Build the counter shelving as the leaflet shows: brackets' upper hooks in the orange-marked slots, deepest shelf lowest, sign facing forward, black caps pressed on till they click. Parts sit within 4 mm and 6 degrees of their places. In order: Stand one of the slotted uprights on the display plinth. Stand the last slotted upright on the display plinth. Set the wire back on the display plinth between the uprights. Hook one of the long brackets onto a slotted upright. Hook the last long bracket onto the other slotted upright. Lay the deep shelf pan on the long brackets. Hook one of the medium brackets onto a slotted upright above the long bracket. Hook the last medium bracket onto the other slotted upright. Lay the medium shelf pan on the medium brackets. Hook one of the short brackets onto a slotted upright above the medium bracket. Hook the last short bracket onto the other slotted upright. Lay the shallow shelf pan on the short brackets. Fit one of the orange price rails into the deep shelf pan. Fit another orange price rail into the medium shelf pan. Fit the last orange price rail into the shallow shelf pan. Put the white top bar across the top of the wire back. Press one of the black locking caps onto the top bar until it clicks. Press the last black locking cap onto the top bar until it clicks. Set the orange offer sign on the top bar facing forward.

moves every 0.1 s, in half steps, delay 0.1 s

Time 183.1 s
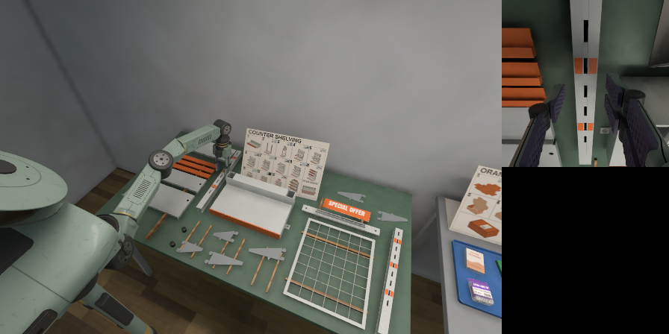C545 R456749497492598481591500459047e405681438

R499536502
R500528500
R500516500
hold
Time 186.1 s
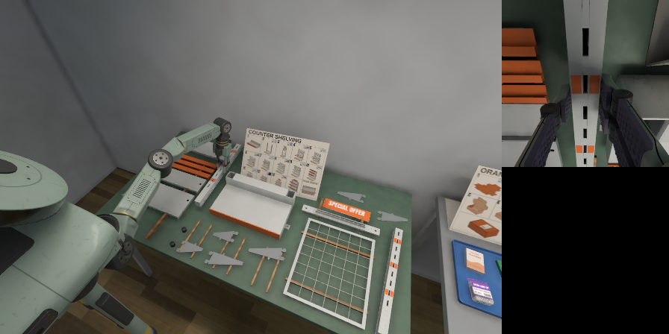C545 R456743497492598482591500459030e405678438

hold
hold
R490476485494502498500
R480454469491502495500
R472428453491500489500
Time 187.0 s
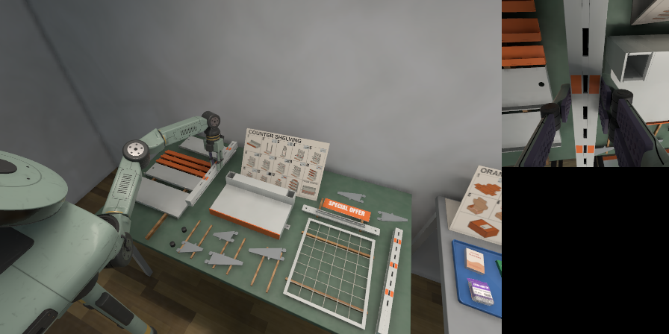C545 R450723483505597476589485458030e377660436

R532384438515502463500e404486481
R554392449525500457500e419506485
R573402460533498455500e440502485
R591410465539496457500e461492485
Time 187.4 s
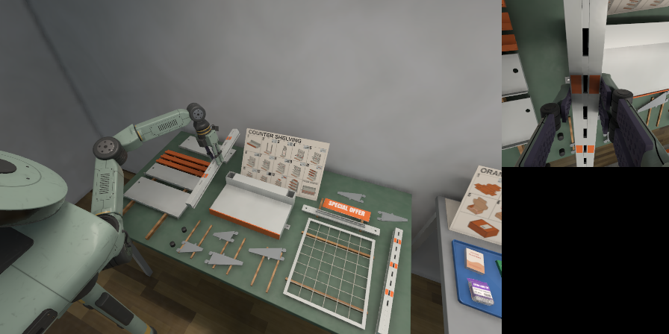C545 R458701471532594490583467454030e360658432

R603416467545496459500e483494493
R609426466547494465500e508498502
R614436466549492472500e535500510
R616444464550490479500e563510520
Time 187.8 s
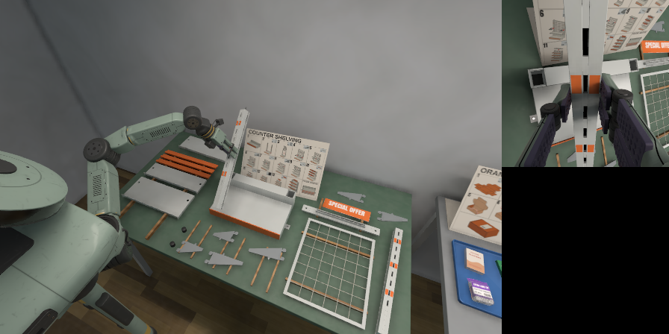C545 R479686464555580522576463446030e361657432

R619448461551486481500e591512524
R619456461547484486500e615506518
R620460457548482491500e638508510
R623462456550480493500e655504496
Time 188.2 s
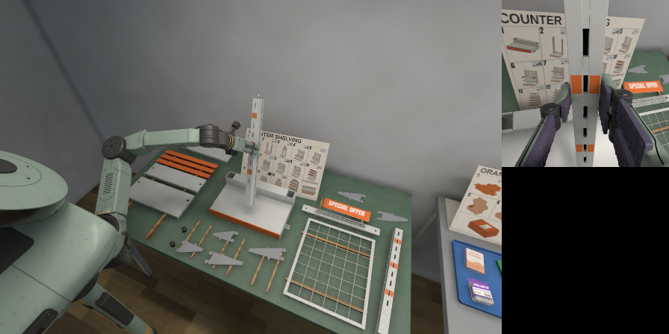C545 R504677457558560555578475443030e384658435

R621466455549478495500e664502478
R621468455547478497500
R614474455544478500500
R594486460537482500500
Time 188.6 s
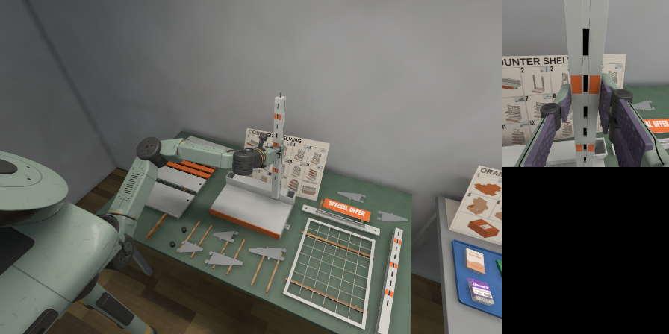C545 R529671448548535580587492451030e418657427

R567506469529486500500
R533524484
R512532495506498500500
R502522501
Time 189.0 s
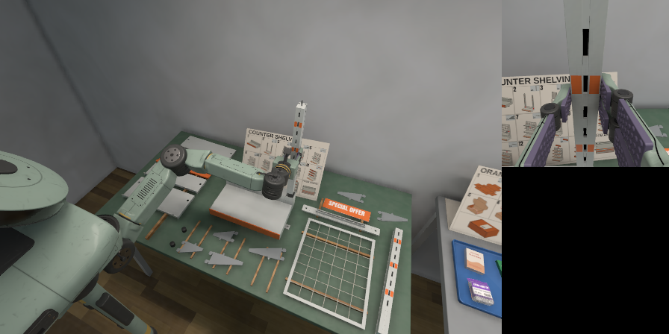C545 R541674443541521589591500458030e431659421

hold
R501496498
hold
hold
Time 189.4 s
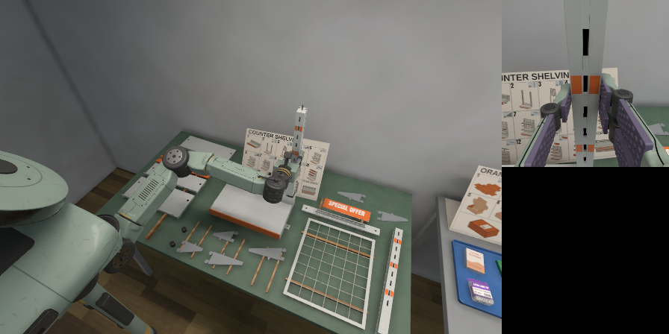C545 R541676443541521589591500458030e431660421

hold
R498498499
R498502499
R498506499500498500500
R498508499
R500508500
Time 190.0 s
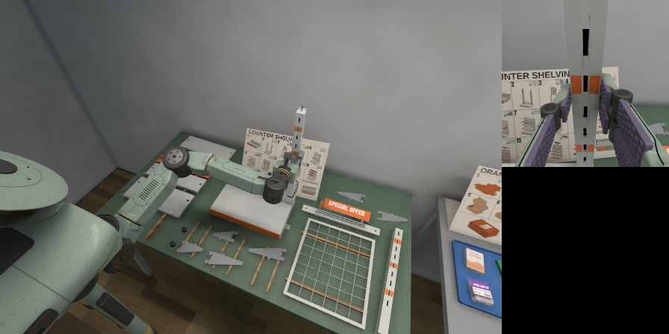C545 R540677443540522589591500459030e431660421

R500508500
hold
hold
hold
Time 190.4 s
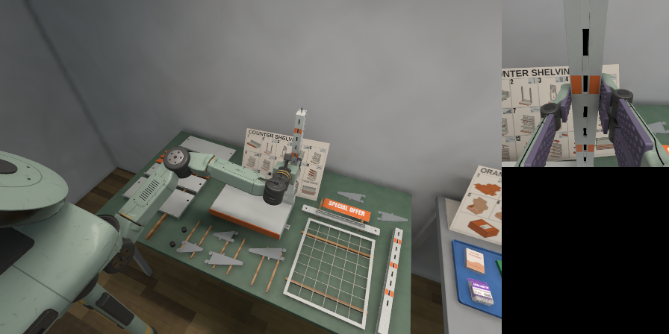C545 R541679443540522589591500459030e432661421

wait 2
R499518498
R499540498
R500556500
R500556500
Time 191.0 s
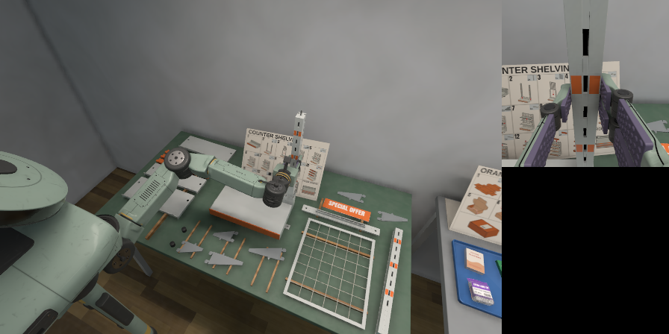C545 R541684443540521589591500459030e432665422

R499552498
R499546498
R498534499e502506501
R498522499e503494497
